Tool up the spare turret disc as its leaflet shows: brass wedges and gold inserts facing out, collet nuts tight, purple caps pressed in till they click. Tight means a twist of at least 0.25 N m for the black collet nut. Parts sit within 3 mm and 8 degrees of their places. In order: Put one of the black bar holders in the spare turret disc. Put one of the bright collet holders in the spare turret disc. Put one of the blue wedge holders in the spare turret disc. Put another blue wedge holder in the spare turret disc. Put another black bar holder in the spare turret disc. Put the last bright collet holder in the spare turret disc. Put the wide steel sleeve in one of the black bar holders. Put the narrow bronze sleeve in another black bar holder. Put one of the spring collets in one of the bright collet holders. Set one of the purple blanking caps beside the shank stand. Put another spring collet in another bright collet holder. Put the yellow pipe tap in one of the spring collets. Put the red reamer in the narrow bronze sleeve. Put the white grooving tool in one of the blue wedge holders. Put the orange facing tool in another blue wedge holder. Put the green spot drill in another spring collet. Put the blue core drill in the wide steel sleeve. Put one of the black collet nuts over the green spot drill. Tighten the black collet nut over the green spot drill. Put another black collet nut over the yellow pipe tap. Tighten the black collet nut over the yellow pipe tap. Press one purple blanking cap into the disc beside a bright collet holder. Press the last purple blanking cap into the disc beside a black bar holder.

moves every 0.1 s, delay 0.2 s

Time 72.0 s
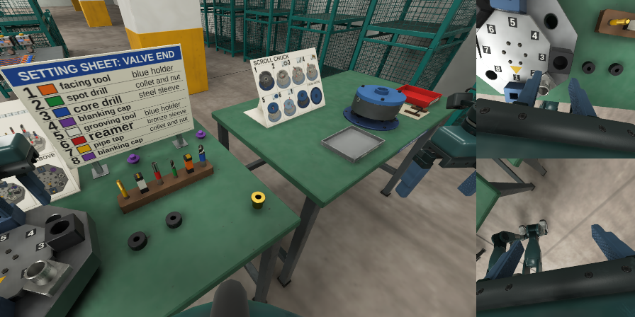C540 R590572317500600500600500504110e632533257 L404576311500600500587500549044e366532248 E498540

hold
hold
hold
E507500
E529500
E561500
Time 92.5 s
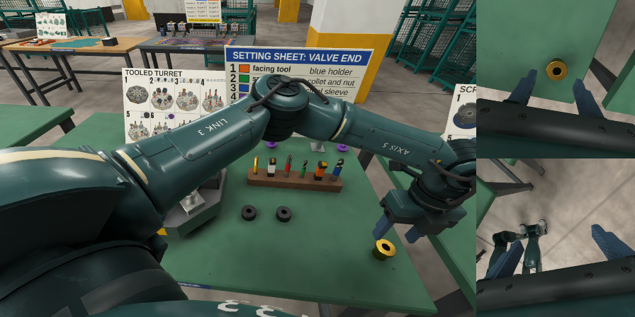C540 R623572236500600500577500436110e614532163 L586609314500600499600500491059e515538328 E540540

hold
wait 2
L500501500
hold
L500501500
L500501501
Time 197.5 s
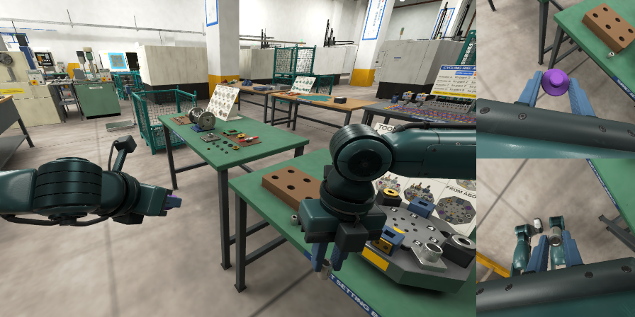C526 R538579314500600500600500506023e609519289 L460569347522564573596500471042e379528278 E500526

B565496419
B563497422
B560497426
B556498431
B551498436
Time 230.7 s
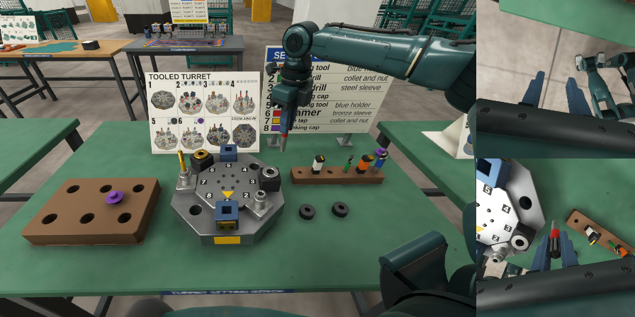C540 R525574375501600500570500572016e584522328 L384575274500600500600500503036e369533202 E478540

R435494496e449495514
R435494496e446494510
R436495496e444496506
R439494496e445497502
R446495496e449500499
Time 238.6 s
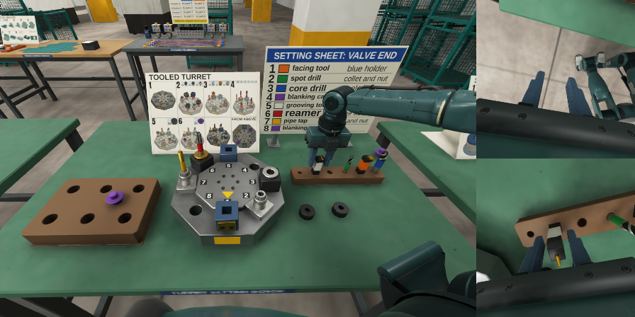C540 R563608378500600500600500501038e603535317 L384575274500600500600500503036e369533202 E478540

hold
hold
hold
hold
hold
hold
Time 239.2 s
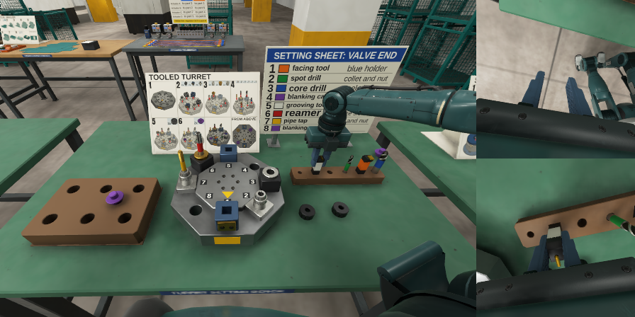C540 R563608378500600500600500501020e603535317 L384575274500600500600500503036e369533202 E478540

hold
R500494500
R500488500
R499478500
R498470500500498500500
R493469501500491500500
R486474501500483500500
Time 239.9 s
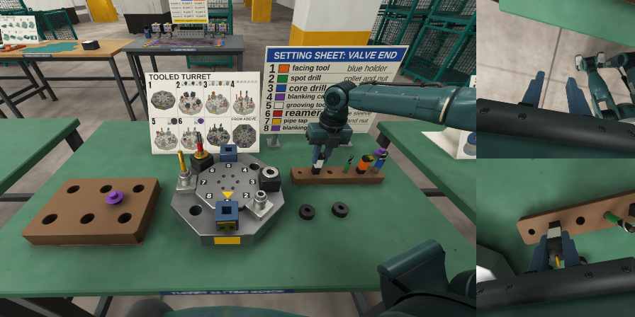C540 R563602378501600500600499502020e604533316 L384575274500600500600500503036e369533202 E478540

R477481501500473500500
R472486501500465500500e486492511
R469488500500461500500e484491512
R469487500500460500500e483491512
R469487501500460500500
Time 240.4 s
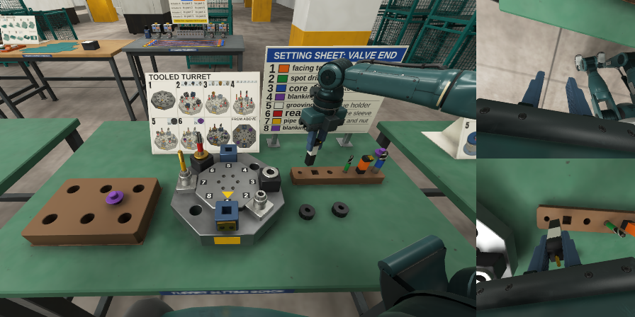C540 R553591378500600500589500545020e599529320 L384575274500600500600500503036e369533202 E478540

R469487501500460500500
R468488501500460500500
R469488501500461500500
R469488500500461500500
R469487501500460500500e478493510
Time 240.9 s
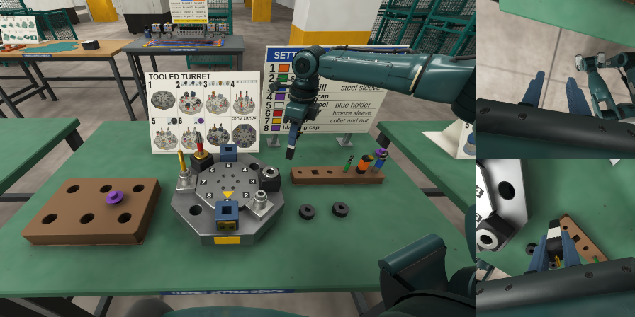C540 R536585378500600500536500593020e589527327 L384575274500600500600500503036e369533202 E478540

R469487501500460500500e476492510
R469487501500460500500e476493509
R468487501500460501500e477496508
R469488501500461501500e476496508
R469488500501461500500e475495507
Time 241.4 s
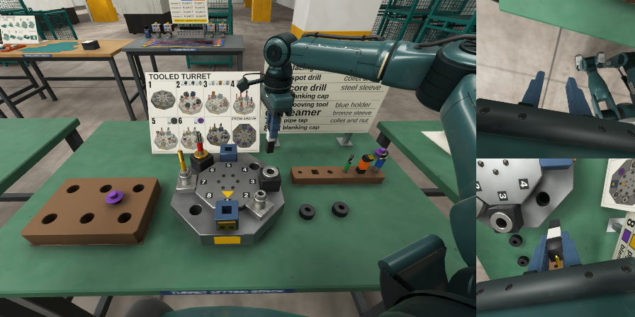C540 R520579379501600500465500594020e576523332 L384574274500600500600500503036e369533202 E478540

R469488500501460500500e473496507
R468487501500460500500e471497506
R469487501500460500500e471497505
R469488501500460500500e471497503
R471490501501462500500e472499503
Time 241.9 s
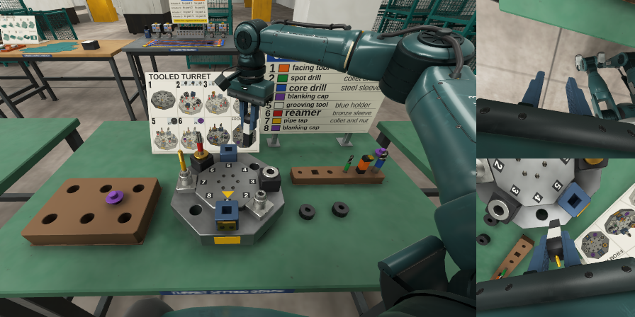C540 R503573379500600500412500547020e562522335 L384575274500600500600500503036e369533202 E478540

R479501500501473500500e481501502
R488511500500485500500
R496511500500494500500
R499504500500498501500
hold
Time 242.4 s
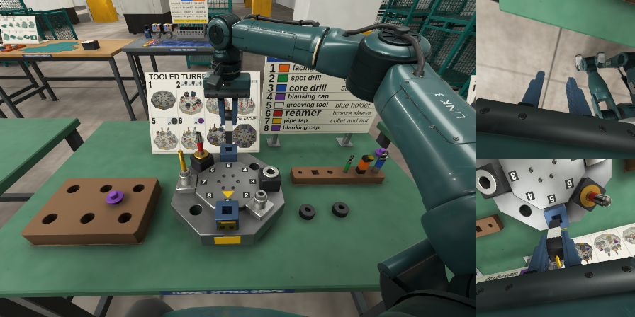C540 R492573379501600500400501500020e553523336 L384575274500600500600500503036e369533202 E478540

hold
R499502500
R499506500499500500500
R500509500
R500510500499499500500
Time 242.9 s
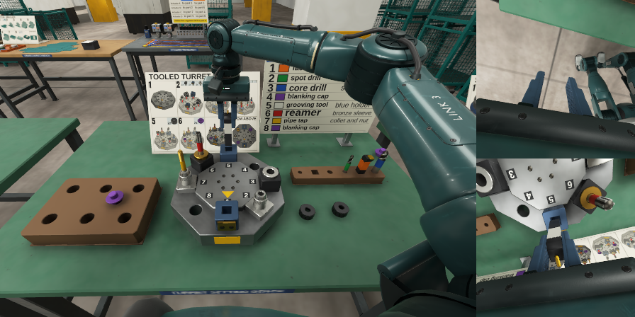C540 R492575379500600500400500499020e553524336 L384575274500600500600500503036e369533202 E478540

R500511500
R500512500
R500514499
R500516499
R500513499
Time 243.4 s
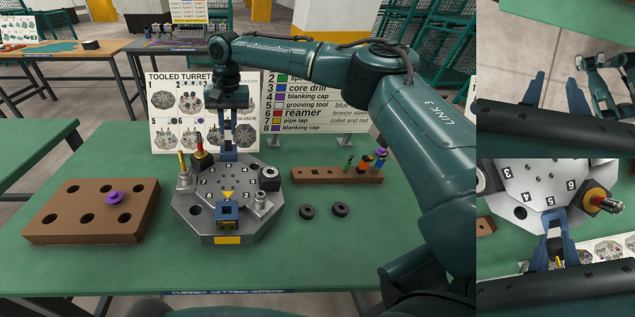C540 R492581380500600499400500498020e553527337 L384575274500600500600500503036e369533202 E478540

R500508499
hold
hold
hold
R500500499500500500514
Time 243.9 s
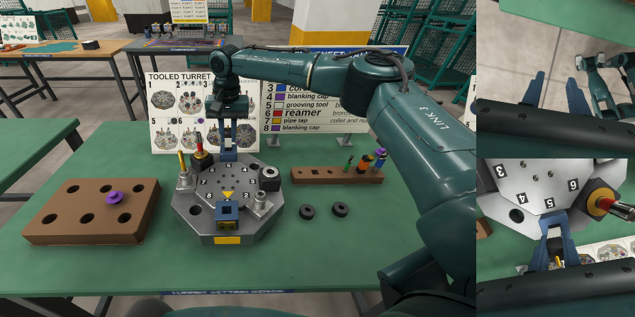C540 R492586380500600499400500498020e554529337 L384575274500600500600500503036e369533202 E478540

R500499500500500500513
R500499500
R500499500
R500494500
R500486500
R500474500e498485498
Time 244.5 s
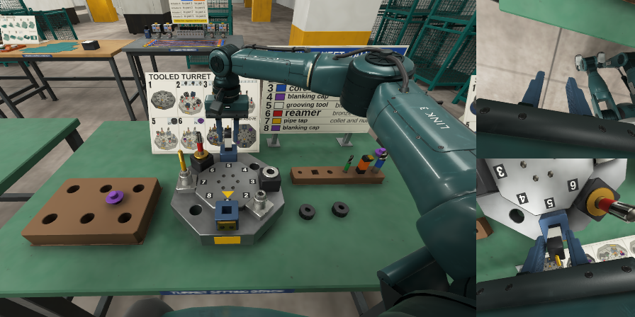C540 R492585379500600499400500498033e554529337 L384575274500600500600500503036e369533202 E478540

R501465500500501500500
R505462500500505500500
R512469500499511500505
R528485500500523500500
R542502500500534500500e537498496
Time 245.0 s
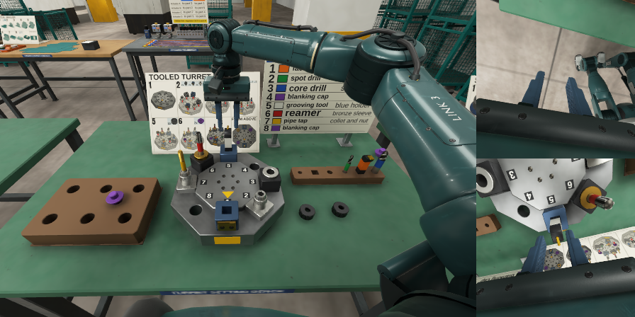C540 R493570379500600499400500503034e555521336 L384575274500600500600500503036e369533202 E478540

R549510500500539500500e543501493
R549512499500540500500e542503491
R549512499500541499500e540504489
R549512499499541499500e538505487
R549512499499541500500e536507486
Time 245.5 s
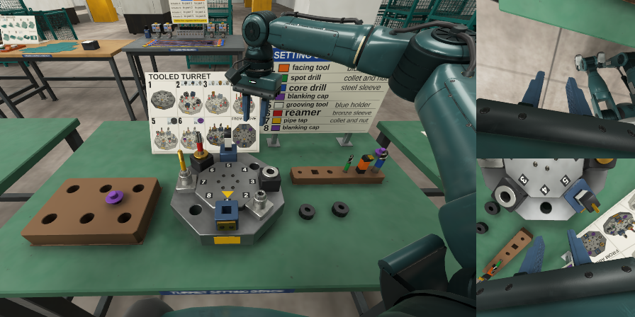C540 R516571379499600500421499562038e576522331 L384574274500600500600500503036e369533202 E478540

R549511499500541500500e535507484
R549511500500541500500e533507483
R549511500500541499500
R549512499500541499500
R549512499500541500500
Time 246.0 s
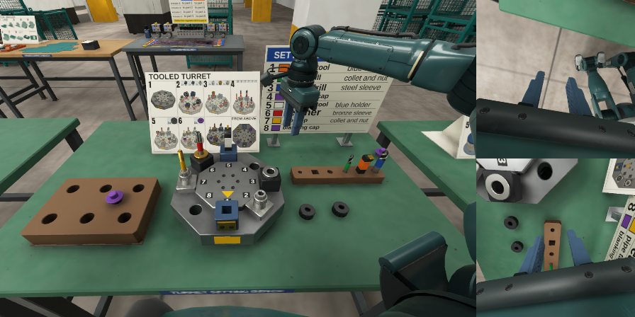C540 R542578379499600500485500599038e594526323 L384575274500600500600500503036e369533202 E478540

R549512499500541500500
R549512500500541500500
R549511500499541500500
R549511499499541500500e516504483
R549512499500541499500
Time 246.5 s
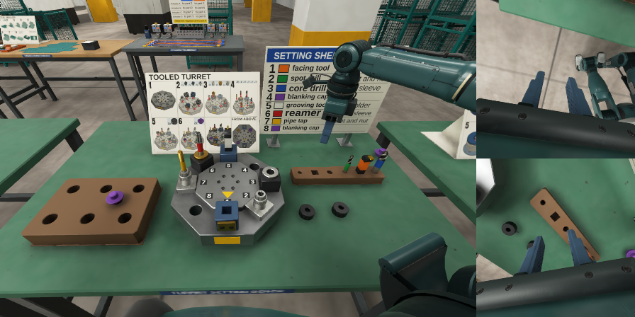C540 R568584379499600500557500582038e607532313 L384575274500600500600500503036e369533202 E478540

R549511500500541499500
R547511499500539499500
R543510499500535500500
R532507500500526500500
R520504500500516500500
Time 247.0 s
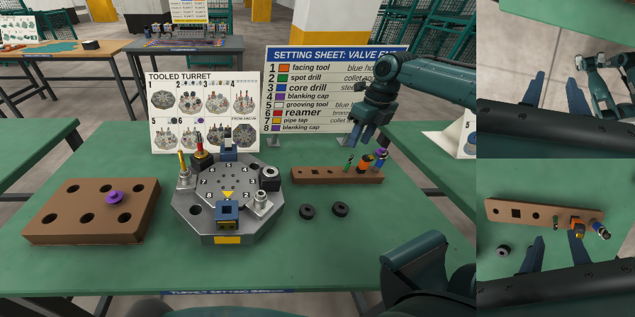C540 R593590378500600500597500523038e613534306 L384574274500600500600500503036e369533202 E478540

R508502500500508499500
R503501500
hold
hold
R500508499
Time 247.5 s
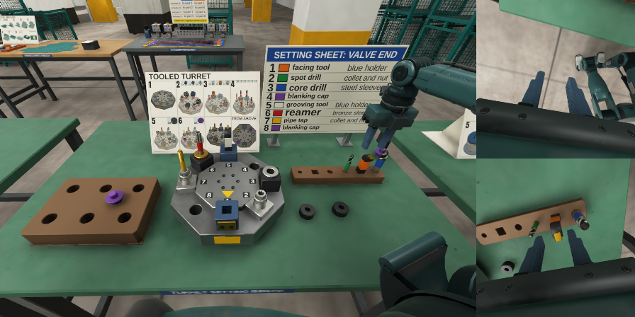C540 R601592378500600500600500501038e614535305 L384574274500600500600500503036e369533202 E478540

R500516499501501500500
R500521499
R500522500500500501500
R500522500
R500521500
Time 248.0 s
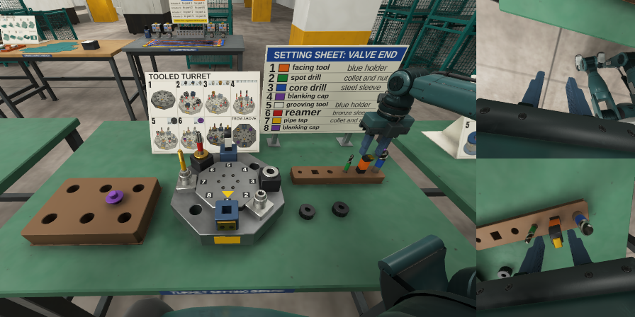C540 R600600378500600500600500500038e614537305 L384574274500600500600500503036e369533202 E478540

R500516500
R500510500
hold
R500501500
R500500500500500500462
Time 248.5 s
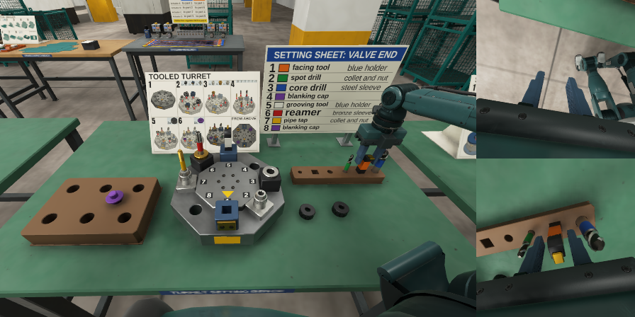C540 R601607378500600500600500501038e614538306 L384574274500600500600500503036e369533202 E478540

hold
hold
hold
hold
hold
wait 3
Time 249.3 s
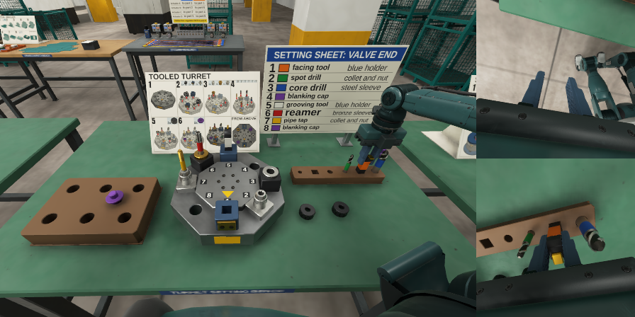C540 R601607378500600500600500501020e614538306 L384574274500600500600500503036e369533202 E478540

hold
R500495500
R500488500
R500477500
R498470498
R490470490
R480474479
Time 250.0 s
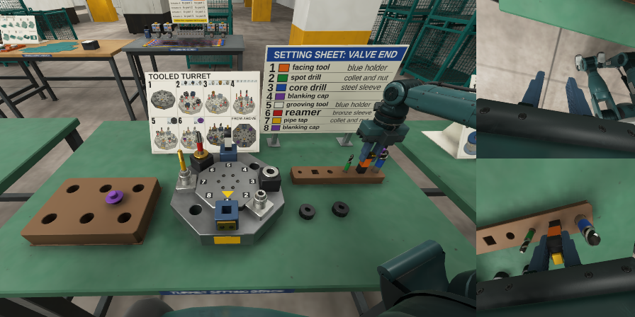C540 R601601378500600500600500501020e614537304 L384574274500600500600500503036e369533202 E478540

R469480466
R460485458
R453487458
R449486463
R446485467
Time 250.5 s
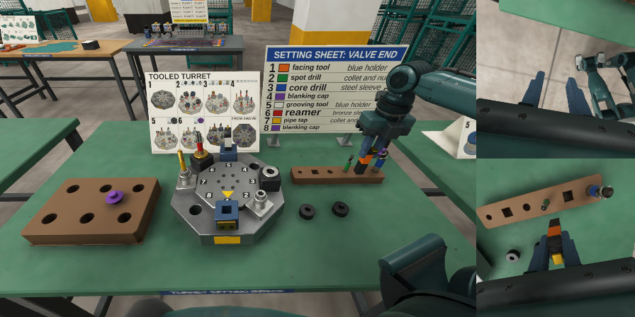C540 R586590363500600501600500501020e620539295 L384574274500600500600500503036e369533202 E478540

R444485470
R442485470e489487518
R442485471e485484523
R442485471e480479527
R442485471
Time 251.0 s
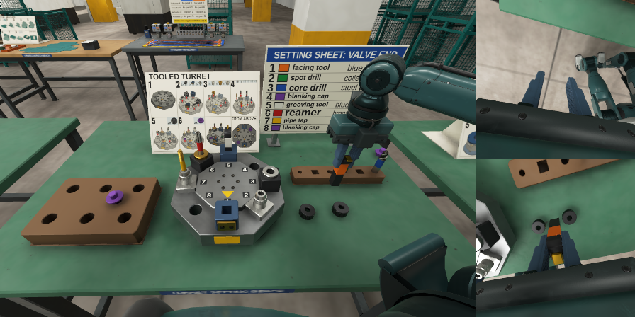C540 R558583346501600500600499501020e616535302 L384575274500600500600500503036e369533202 E478540

R442484471499499501500
R442485471
R443485471
R442485472e452471530
R441484477e446470527
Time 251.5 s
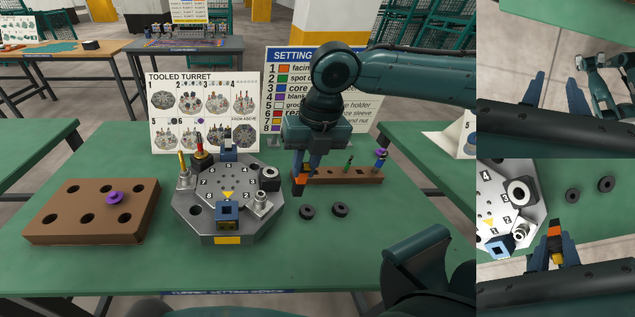C540 R528575331500600500600500501020e599523318 L384575274500600500600500503036e369533202 E478540

R440485483e442473523
R442489492
R449494500
R467507502
R485517502
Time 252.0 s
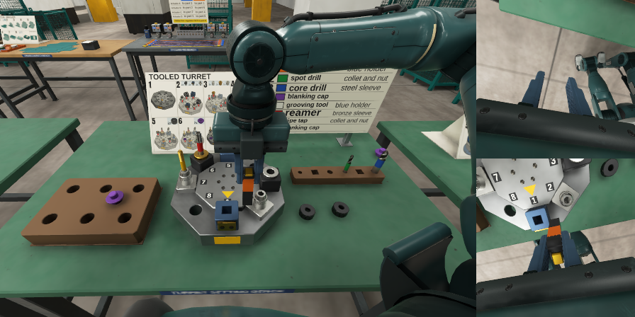C540 R499568322501600500600499502020e571511329 L384575274500600500600500503036e369533202 E478540

R497515501
R499505500
hold
hold
R501502501
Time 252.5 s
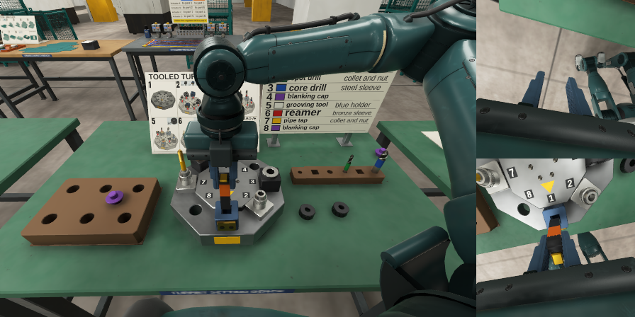C540 R493573323500600500600500501020e567513331 L384575274500600500600500503036e369533202 E478540

R501506502500499500500
R502510502
R501512502
R501513501
R500513500e498503501
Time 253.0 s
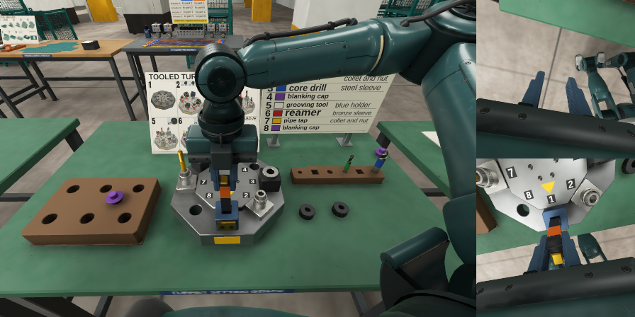C540 R493576324500600500600500502020e568515332 L384575274500600500600500503036e369533202 E478540

R500515500e498502501
R500516500
R501514500
R500509501
R500505501
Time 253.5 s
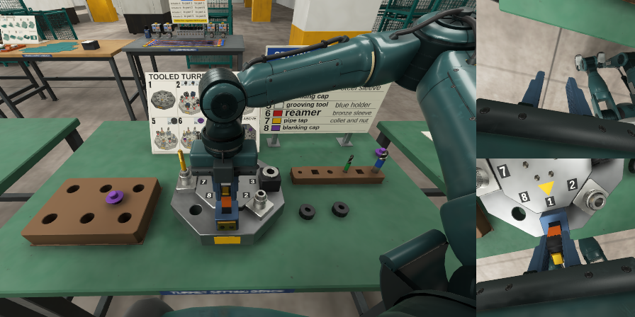C540 R493585324500600500600500502020e567518333 L384574274500600500600500503036e369533202 E478540

hold
hold
R501503501500500500515
R501500501500500500513
hold
